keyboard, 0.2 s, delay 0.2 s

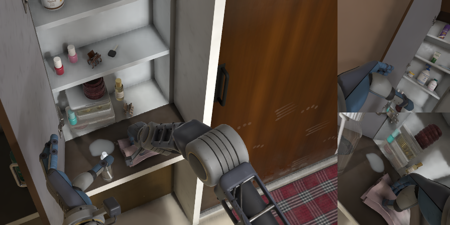R -82 1386 859, -2 100 3, -49 -3 87, 24, tips 13 18 105, 17 54 106, 3 56 105, -10 56 102. L -144 821 498, 28 13 95, 95 14 -30, 81, tips 13 10 103, 18 -89 104, 3 -89 105, -11 -90 102. Camera 1404, 1 82 58, 100 -1 0

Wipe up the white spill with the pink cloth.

R> x16 thumb 0 3 0 index 0 -2 0 middle 0 -3 0 ring 0 -3 0
